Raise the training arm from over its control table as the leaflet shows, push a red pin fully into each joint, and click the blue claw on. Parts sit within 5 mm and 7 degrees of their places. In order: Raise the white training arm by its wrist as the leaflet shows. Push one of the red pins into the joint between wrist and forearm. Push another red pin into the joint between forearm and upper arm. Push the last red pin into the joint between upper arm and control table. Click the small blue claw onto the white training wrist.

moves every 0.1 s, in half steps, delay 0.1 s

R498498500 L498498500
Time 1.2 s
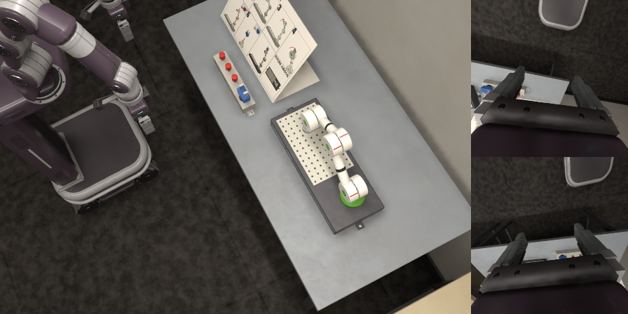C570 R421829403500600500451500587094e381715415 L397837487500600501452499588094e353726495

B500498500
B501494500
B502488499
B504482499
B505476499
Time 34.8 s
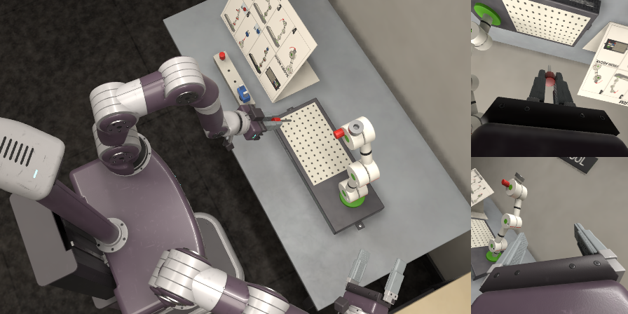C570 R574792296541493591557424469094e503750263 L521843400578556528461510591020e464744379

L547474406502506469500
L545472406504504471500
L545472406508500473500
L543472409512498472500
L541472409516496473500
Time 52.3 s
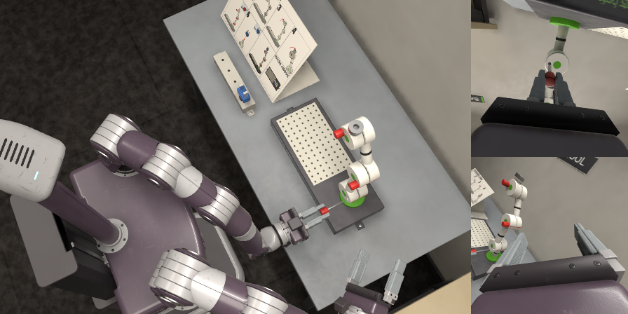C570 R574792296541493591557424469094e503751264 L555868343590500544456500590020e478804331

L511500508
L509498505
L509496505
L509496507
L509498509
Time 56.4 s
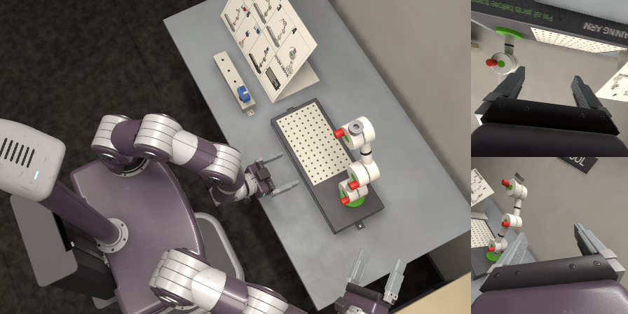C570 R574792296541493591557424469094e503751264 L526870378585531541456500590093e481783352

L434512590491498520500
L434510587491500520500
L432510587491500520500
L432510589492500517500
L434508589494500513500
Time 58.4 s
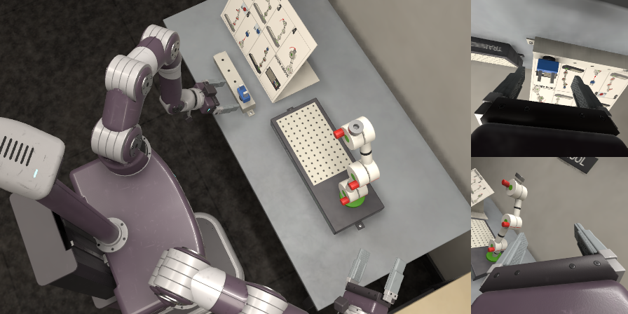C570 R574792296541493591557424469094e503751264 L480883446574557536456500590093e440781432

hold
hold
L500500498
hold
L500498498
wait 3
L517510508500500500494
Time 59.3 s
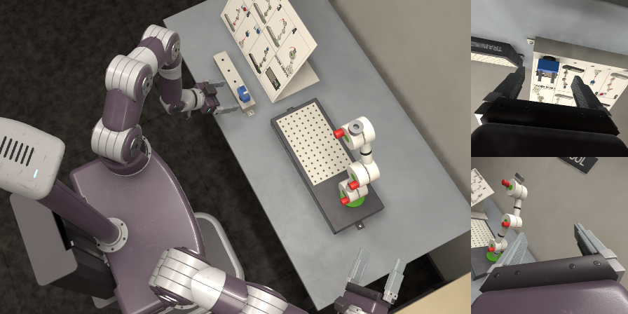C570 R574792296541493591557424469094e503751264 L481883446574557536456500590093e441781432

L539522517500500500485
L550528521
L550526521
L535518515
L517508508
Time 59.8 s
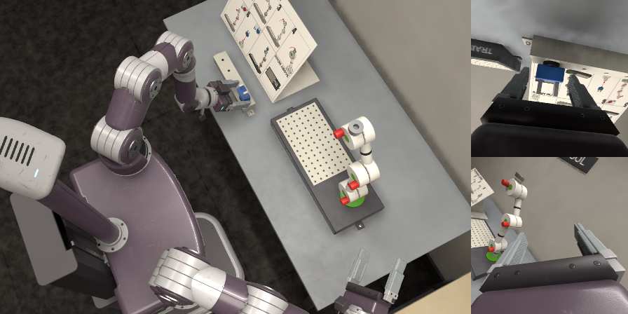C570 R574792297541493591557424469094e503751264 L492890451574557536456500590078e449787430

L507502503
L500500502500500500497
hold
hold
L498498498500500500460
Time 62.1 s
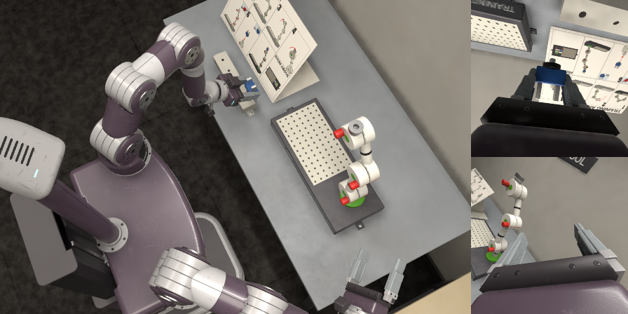C570 R574792296541493591557424469094e503751263 L502863442573558536455500590051e456762419

L549416448
L547418449
L547416449
L547416449
L549416448500502498500
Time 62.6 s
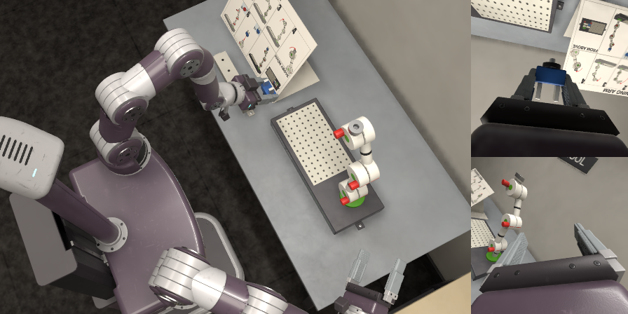C570 R574792296541493591557424469094e503751264 L517838427573558537455499590051e459737396

L547418449
L547416449
L547416449
L547416449
L545416451
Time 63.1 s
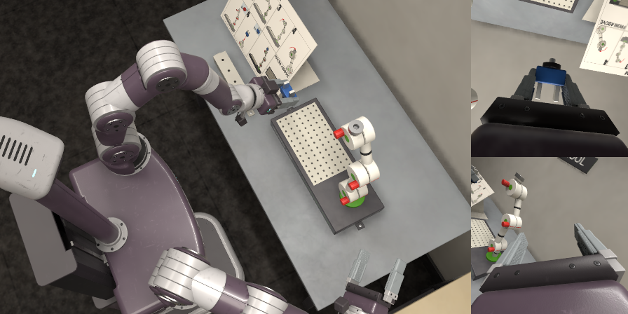C570 R574792296541493591557424469094e503751264 L529818414573557537456499590051e454725383

L545416451
L547416451
L547416451
Re506494497 L547416451e494488487
L545416451
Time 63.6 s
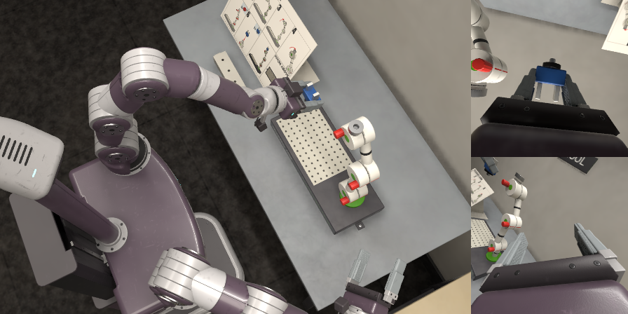C570 R574792296541493591557424469094e503751263 L544793399573557537456499590051e447715372

L543414449498500498500
L543418449
L547424447
L548432444
L542456443500502500500
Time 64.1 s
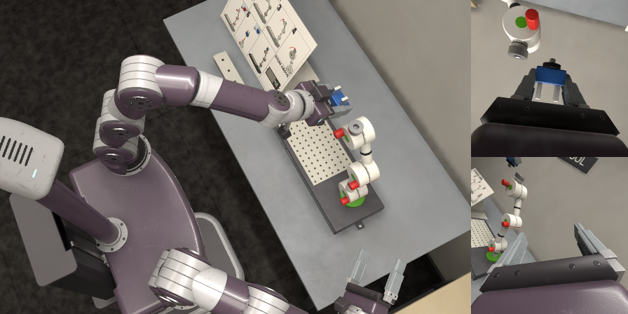C570 R574792296541493591557424469094e503750263 L558772384573557537455500589051e450714367

L535480448
L527496462
L516502473
L508502483
L504500489
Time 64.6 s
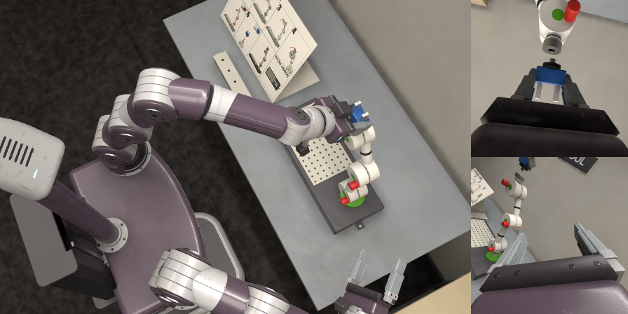C570 R574792296541493591557424469094e503750263 L565770374573557536456500590051e456718363

L501500494
L499500496
hold
hold
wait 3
L494496503
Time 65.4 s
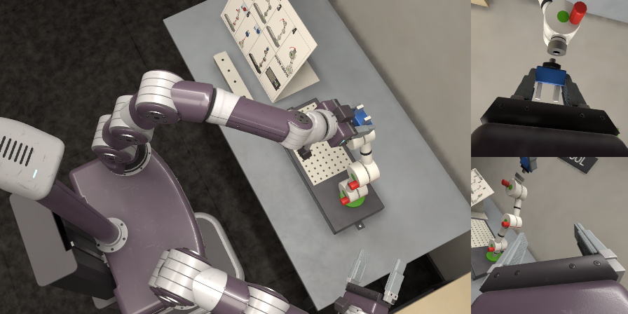C570 R574792296541493591557424469094e503750263 L566770373574557536456500590051e456718362

hold
hold
L496498503
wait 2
L495504505
L495510507
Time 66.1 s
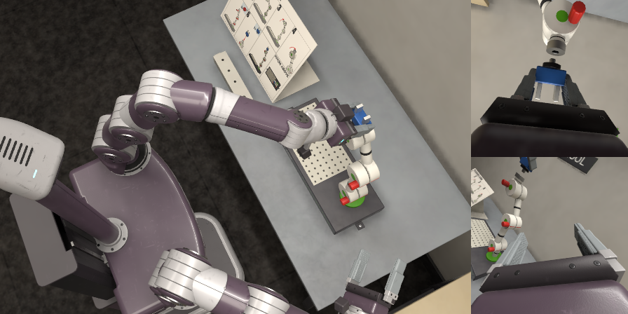C570 R574792296541493591557424469094e503750263 L566770373574557536456500590051e456718362

L495512505
L496512503
L496508503
L496508501
L496508501
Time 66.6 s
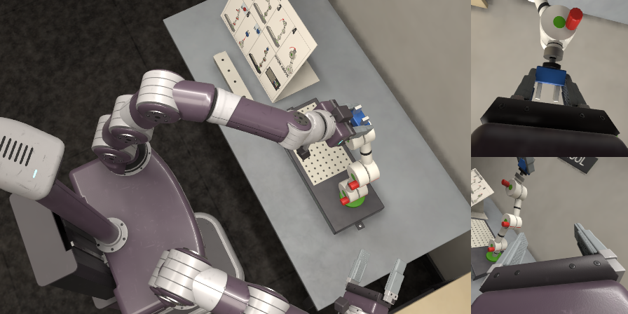C570 R574792296541493591557424469094e503750263 L565774374574557536456500590051e457718362

L496510501
L498510500
L498510500
L498508498
hold
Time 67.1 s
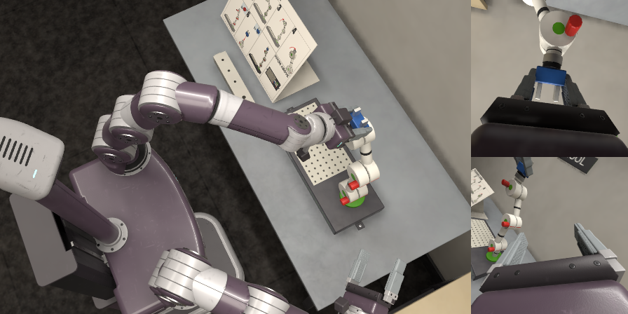C570 R574792296541493591557424469094e503750263 L565777374574557536456500590051e458719362

L498506498
hold
hold
L498502500500500500515
L496500501500500500529
hold
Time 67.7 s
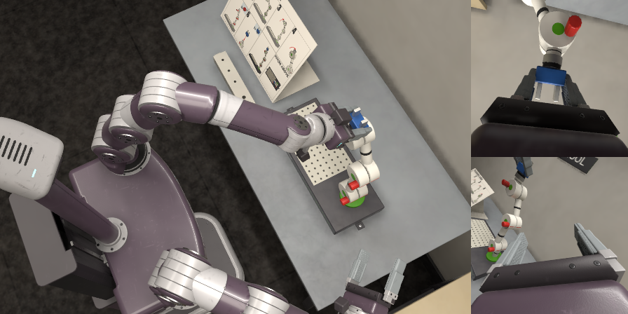C570 R574792296541493591557424469094e503750263 L565777374573557537456499590078e458719362

L492494501500500500514
L481486497
L468476489
L450466479
L433464471
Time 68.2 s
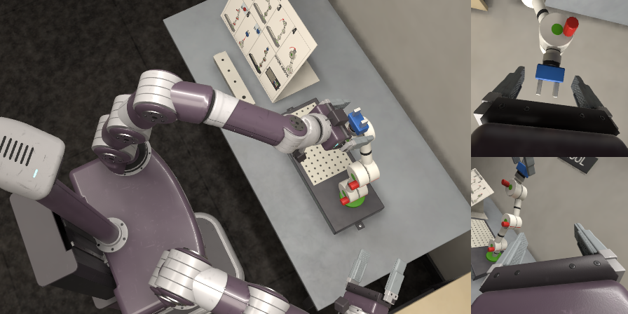C570 R574792296541493591557424469094e503750263 L561773372574557537456499590094e451715362

L420466463
L411474460
L422486467
L444494478
L470500488
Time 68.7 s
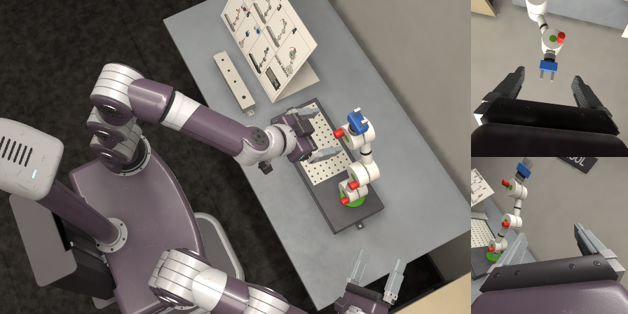C570 R574792296541493591557424469094e503750263 L541767362574556536456499590094e435709362

hold
hold
L498498502
hold
hold
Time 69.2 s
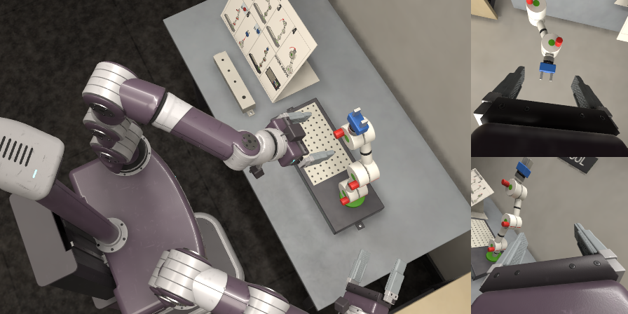C570 R574792296541493591557424469094e503750263 L539767361574557537456499590094e435709362

hold
hold
hold
hold
hold
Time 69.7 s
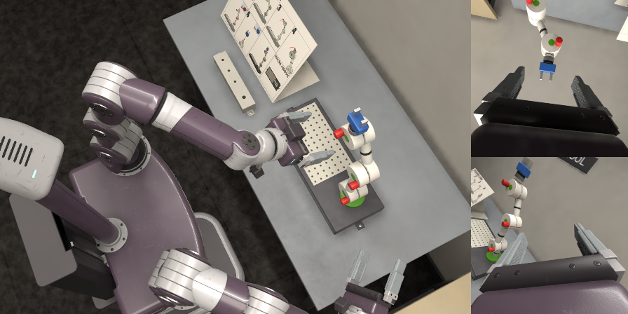C570 R574792296541493591557424469094e503750263 L539767361574557537456499590094e435709362

hold
hold
hold
hold
hold
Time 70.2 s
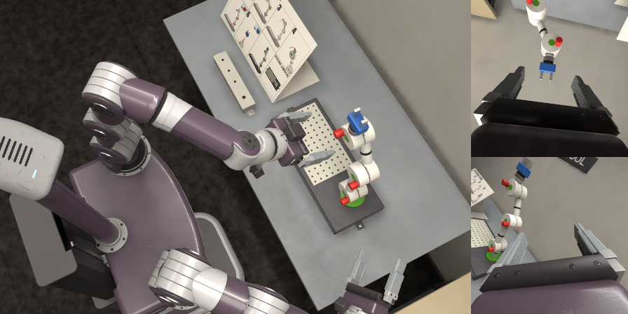C570 R574792296541493591557424469094e503750263 L539767361574557537456499590094e435709362

done
